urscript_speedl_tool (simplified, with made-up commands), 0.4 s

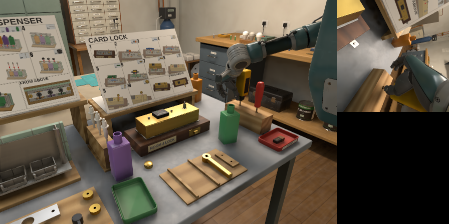R 261 378 935, 43 89 16, -54 11 84, 57, tips 15 10 125, 23 83 126, 6 83 126, -10 41 66, -21 39 60. Camera 1288, -1 44 90, 100 1 0

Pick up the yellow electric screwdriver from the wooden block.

speedl(in_tool([0.039, -0.001, -0.021, 0.00, 0.00, 0.00]), a=5)
rq_move(101)
set_thumb([0.000, 0.000, 0.000])
set_index([0.000, 0.000, 0.000])
set_middle([0.000, 0.000, 0.000])
set_ring([0.000, 0.000, 0.000])
set_little([0.000, 0.000, 0.000])
